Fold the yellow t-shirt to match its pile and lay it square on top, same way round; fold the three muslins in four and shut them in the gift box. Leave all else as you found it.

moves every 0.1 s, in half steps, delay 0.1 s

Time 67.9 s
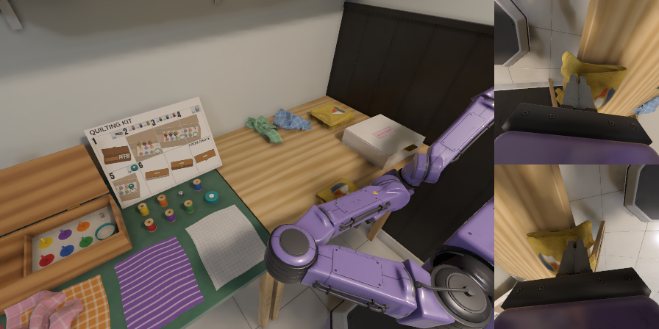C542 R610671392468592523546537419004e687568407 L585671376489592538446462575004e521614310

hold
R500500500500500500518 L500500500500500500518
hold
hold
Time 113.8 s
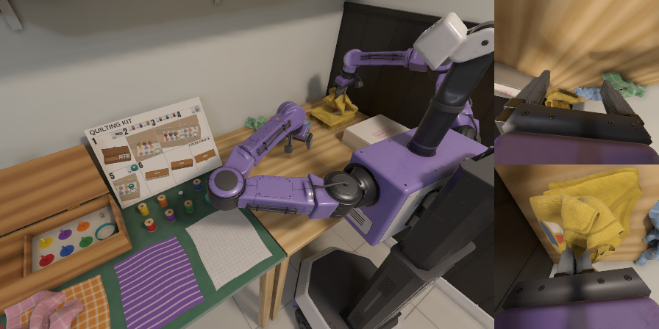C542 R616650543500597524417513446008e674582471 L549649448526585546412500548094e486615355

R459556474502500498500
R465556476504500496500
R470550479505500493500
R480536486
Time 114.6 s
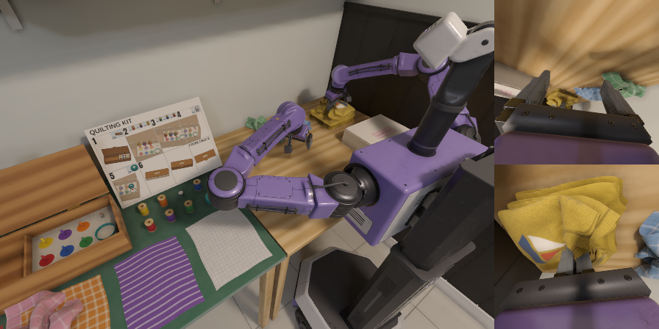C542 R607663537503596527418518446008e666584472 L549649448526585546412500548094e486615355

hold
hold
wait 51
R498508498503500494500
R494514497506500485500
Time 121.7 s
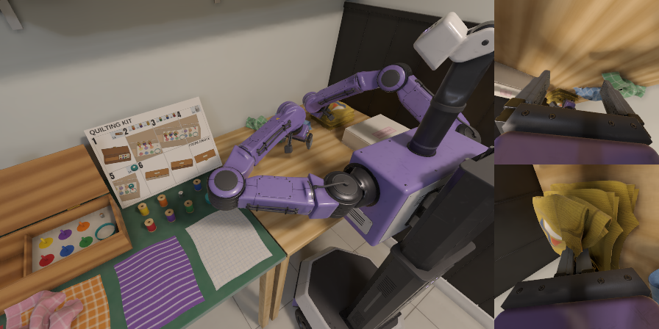C542 R603666535557558559451581467008e629588461 L549649447526585546412500548094e486615355

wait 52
R500496500505500491500
R498492500512500481500
R498488498517500472500e467530491
R498488498519500470500e470536497
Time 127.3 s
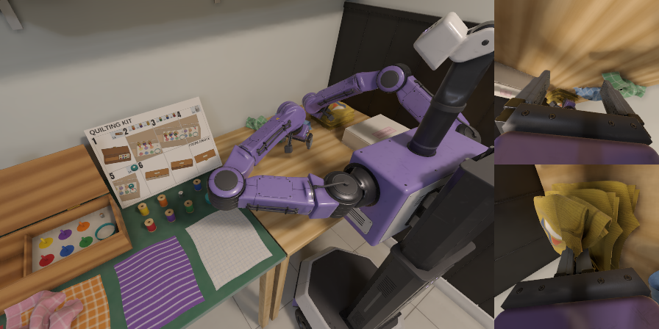C542 R603665535558555560454583468008e627589460 L549649448526585546412500548094e486615355

R498492498514500476500e482532504
Re488520503
hold
R500498500502500498500
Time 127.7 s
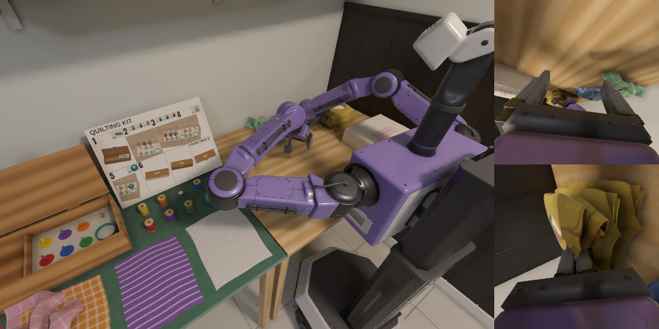C542 R603664535565542563466591475008e624594460 L549649448526585546412500548094e486615355

R500500500502500498500
hold
hold
hold
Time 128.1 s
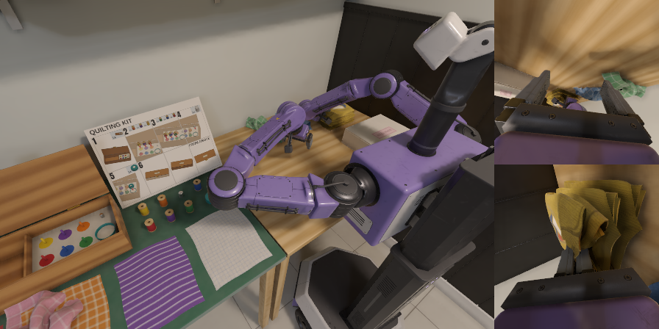C542 R603664535566540564467591476008e623594460 L549649448526585546412500548094e486615355

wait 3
R500500500502500500512
R500498500502500496500e500506504
R500500498503500494500e501510506
R496502496503500494500e501514508
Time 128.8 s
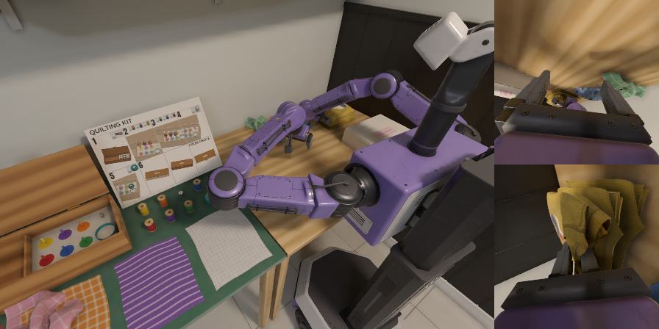C542 R603664535566539564468592477020e623594460 L549649447526585546412500548094e486615355

R491502493503500494500e494516505
R483502488504500496500e492518503
R472502481504500496500e488520499
R463502476e490524503
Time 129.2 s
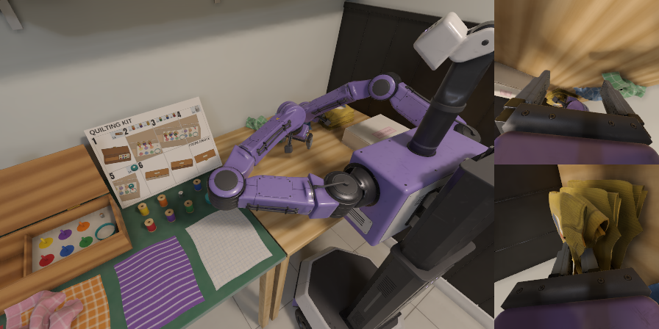C542 R602664534567536565471593479020e623597461 L549649448526585546412500548094e486615355

R459502472e490526505
R455500471e490526503
R455498471e488524499
R450496469498500504500e488522497
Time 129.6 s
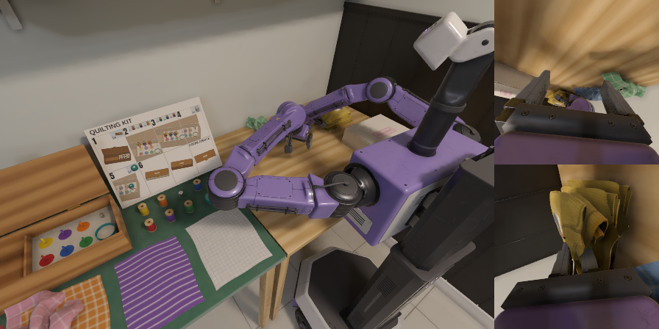C542 R596664530568534565473594480020e621600461 L549649448526585546412500548094e486615355

R448492467495500509500e492514497
R448484465490500515500e498498496
R450474467486500522500e504482496
R461466470485496526500e516460498
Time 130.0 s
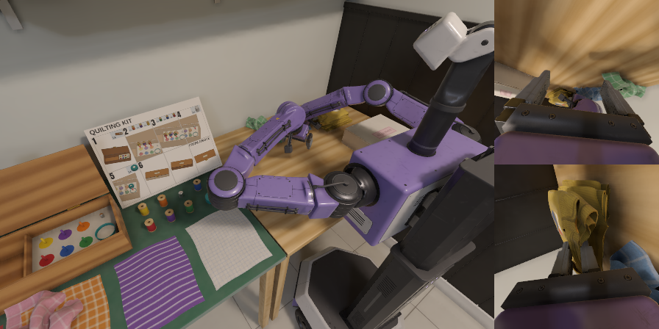C542 R587662525566539564468592477020e620602460 L549649448526585546412500548094e486615355

R473462473485492526500e528446503
R483460474484490524500e539438504
R487460473484488522500
R493460475484486522500
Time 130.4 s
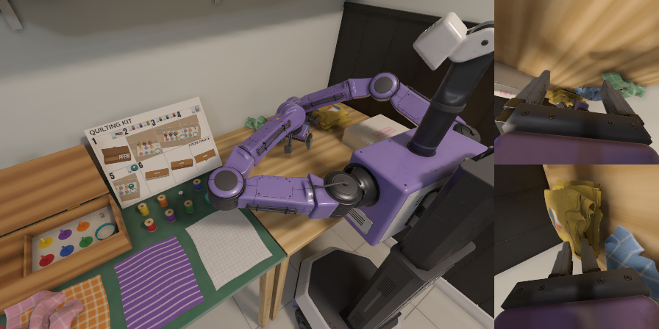C542 R583657521559551563458585469020e623596460 L549649448526585546412500548094e486615355

R499460476484484520500
R503460475484482520500
R507460475484482520500
R512460477484482520500
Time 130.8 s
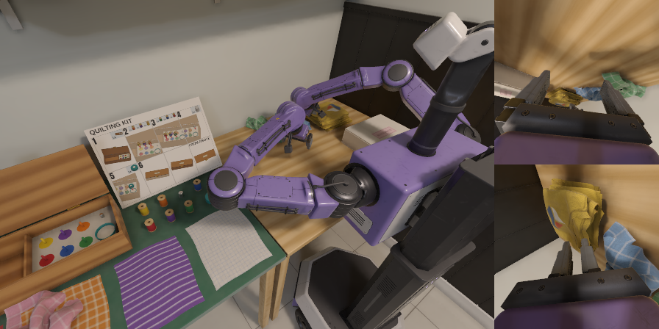C542 R582651517547563562452577458020e631586461 L549649448526585546412500548094e486615355

R516460480486482518500
R518460484486484518500
R521458486484484518500
R535452486478482520500
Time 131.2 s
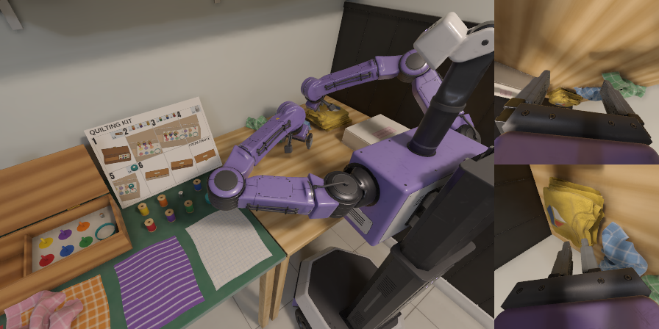C542 R584645513534572561449568448020e643579463 L549649448526585546412500548094e486615355

R547446487473480525500
R561444491469482527500
R566450499469486527500
R551464503476492519500
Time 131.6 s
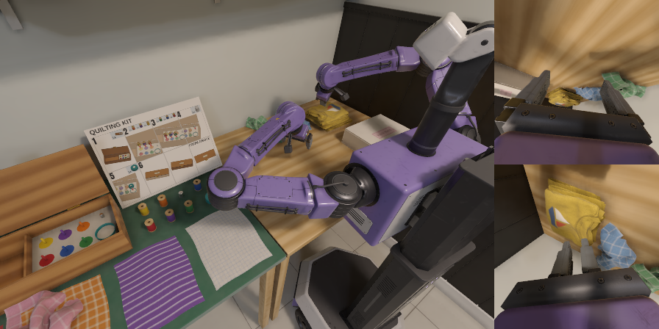C542 R590637511519582554448554434020e661575465 L549649448526585546412500548094e486615355

hold
hold
hold
hold
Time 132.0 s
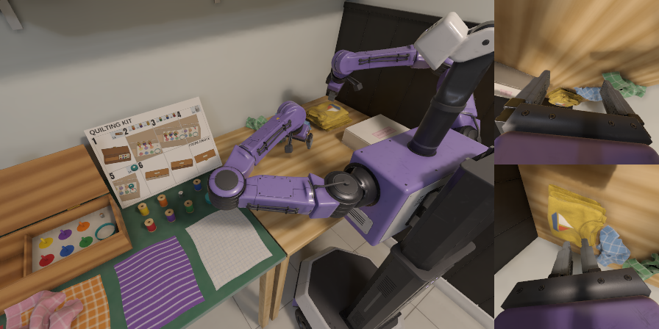C542 R597633512510589545446543427020e672575466 L549649448526585546412500548094e486615355

hold
R476510503498508500493e469508507
R452520505496514498500
R432530507494518497495
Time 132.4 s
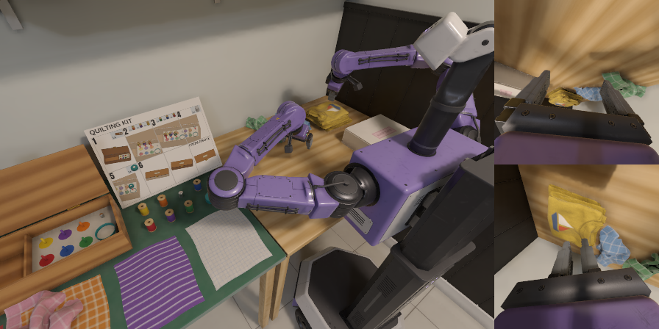C542 R595633512510589544445542428013e669576467 L549649448526585546412500548094e486615355

R429536510492520497500
R432540507492520497497
R440542506492522497500
R448546506494520497500
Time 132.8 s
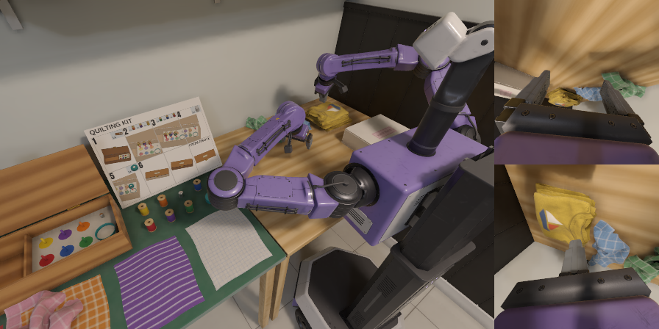C542 R586638513516590540439541432000e657578467 L549649448526585546412500548094e486615355

R452548507494520497500
R458554506494520497500e432546503
R465556508494522497500
R472560505494522499500
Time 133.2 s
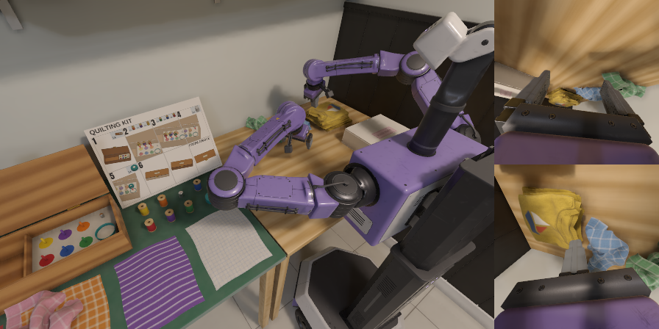C542 R578645514522591534433540438000e643584467 L549649448526585546412500548094e486615355

R479562506494520499500
R485566506494520499500
R490570505492520497500
R496574504492520497500
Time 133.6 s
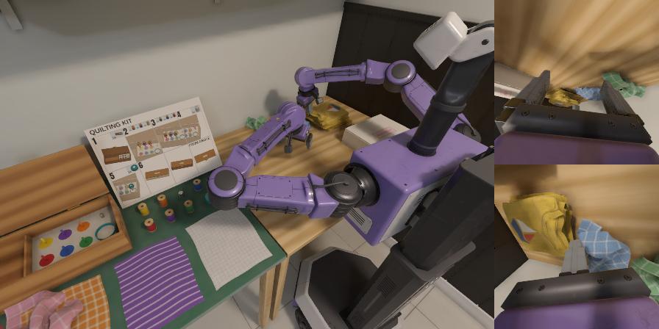C542 R574655515527592527426538444000e635591467 L549649448526585546412500548094e486615355

R505576506494520497500
R511570509496514498500e491544511
R519560512498508498500e503534514
R522540514e514522517
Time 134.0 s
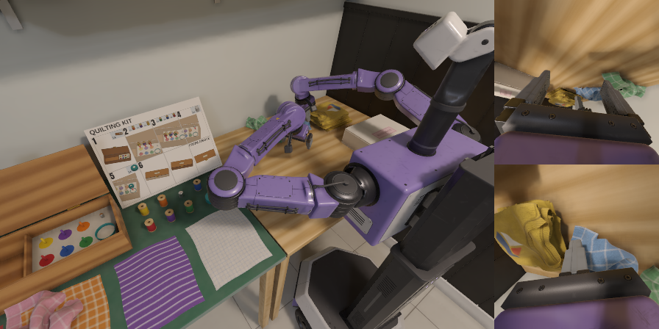C542 R574668516532593520421538451000e630601468 L549649448526585546412500548094e486615355

R526524515e518508514
R526510515
R528504517
R528500517
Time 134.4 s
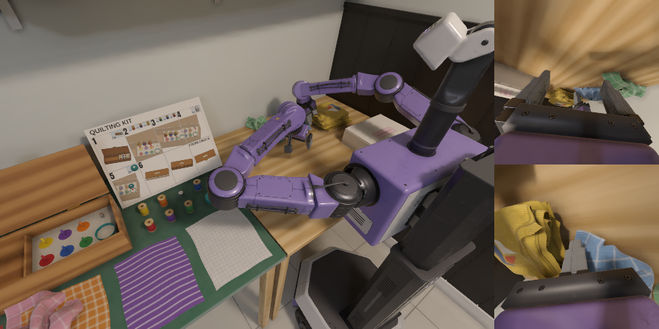C542 R578672519532593519421538452000e633602470 L549649448526585546412500548094e486615355

R528500517
R528500517
R526500519
R526500519
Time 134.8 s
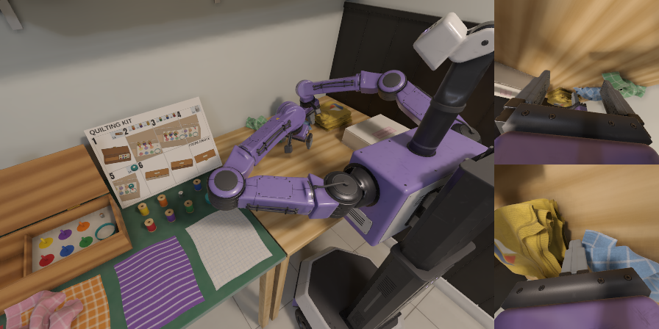C542 R582672521532593520421537452000e636600472 L549649448526585546412500548094e486615355

R526500519
R526500515
R524500514
R517500510
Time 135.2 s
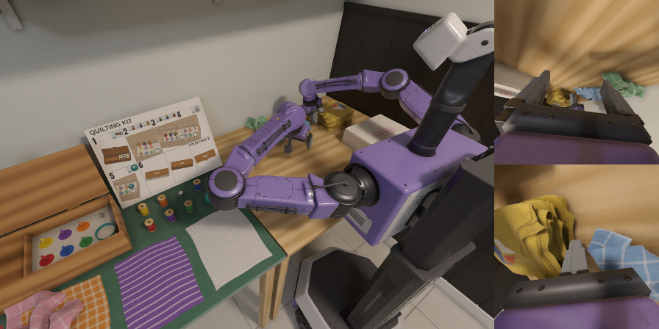C542 R586672524532593519421537452000e638600473 L549649448526585546412500548094e486615355

hold
hold
hold
hold
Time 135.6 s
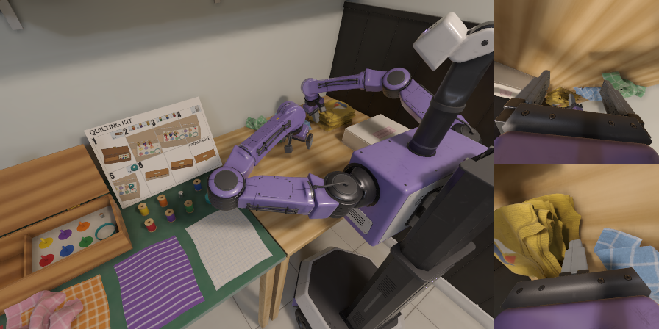C542 R588672525532593519421538452000e640599473 L549649448526585546412500548094e486615355

R487498491
R472498481
R459500472
R457506470e471514489
R467516477
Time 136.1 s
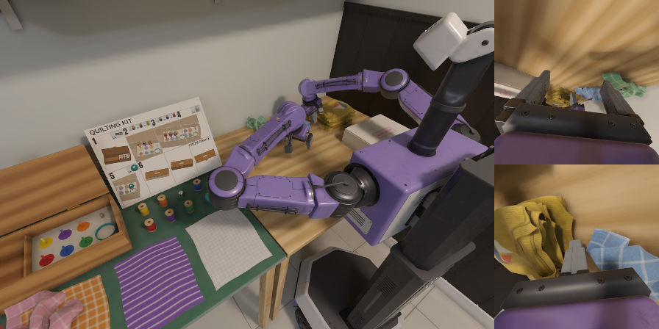C542 R584672522532593519421538452000e637600472 L549649448526585546412500548094e486615355

R480524486
R498522498
R511516507
R522508514
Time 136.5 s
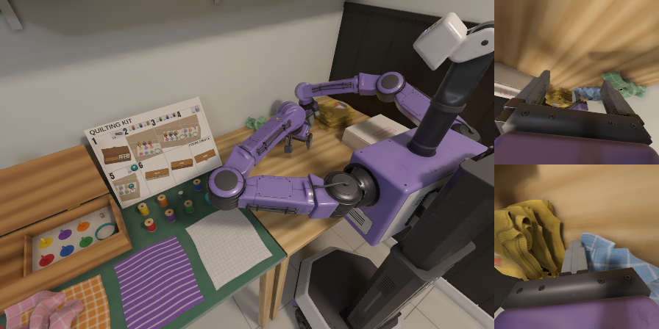C542 R581675520532593519421538452000e634602471 L549649448526585546412500548094e486615355

R526504517
R526502517
R524500516
R517500512
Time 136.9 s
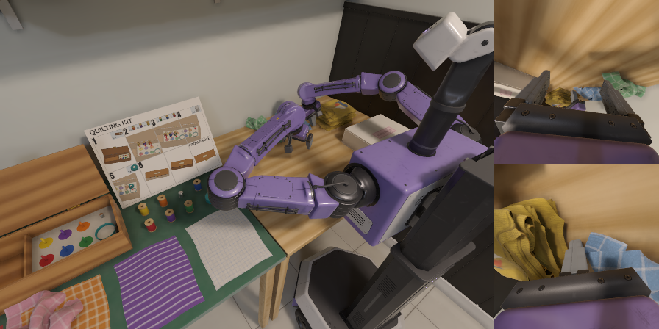C542 R585676523532593519421537452000e637602473 L549649448526585546412500548094e486615355

hold
hold
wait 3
R491486493
R483470488
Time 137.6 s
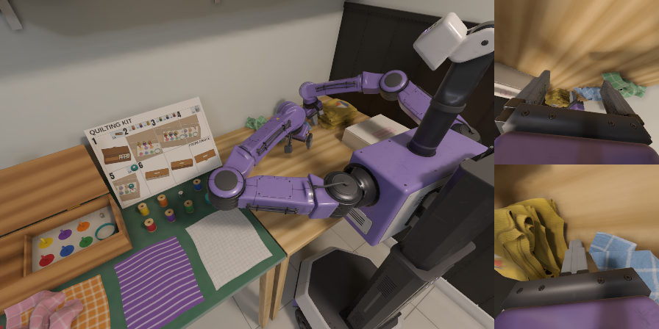C542 R586676524532593519421537452000e638601473 L549649448526585546412500548094e486615355

R483442488
R489416493e503470490
R508398503498500504500
R528394513497500506500
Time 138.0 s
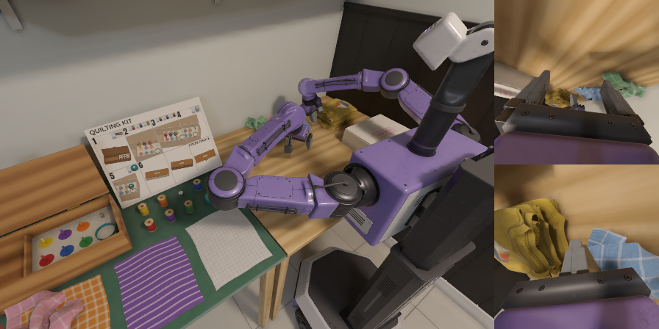C542 R584669522532593519421538452000e637599471 L549649448526585546412500548094e486615355

R551404527495500509500
R567420539495500507500
R584442553495500507500
R595460562e572490518
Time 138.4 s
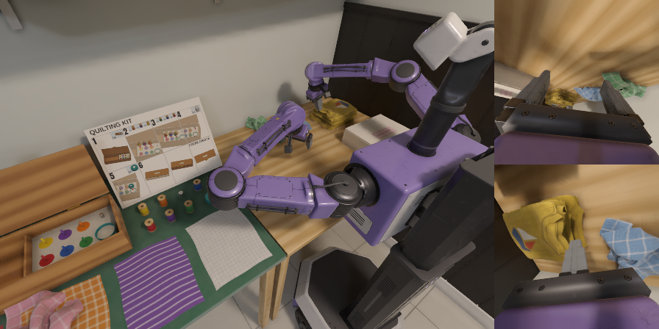C542 R591652527528594518419533451000e647590472 L549649448526585546412500548094e486615355

R608476571496502504500e579500520
R615486574496500504500e577508522
R619496578e572514518
R619502578498500502500e566520517
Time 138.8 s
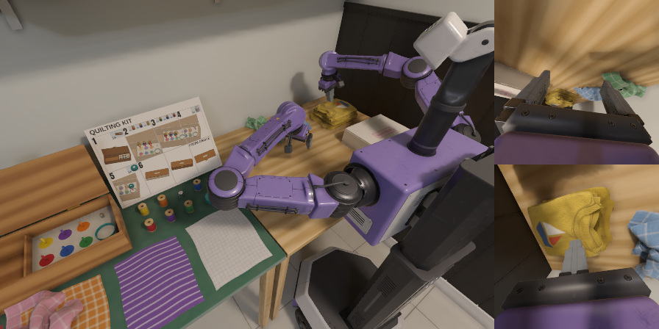C542 R605648536526595516418530451000e656590475 L549649448526585546412500548094e486615355

R621510578
R619516578498500502500
R612528572
R604540565500500502500
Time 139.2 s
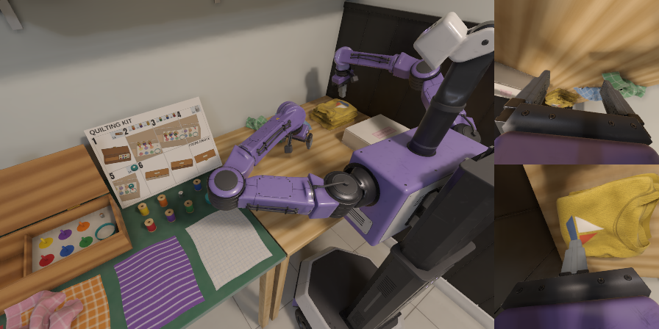C542 R626649550524596514418528450000e667595478 L549649448526585546412500548094e486615355

R584554553500500502500
R565566541500500504500
R541574526498500502500e517542512
R522576514
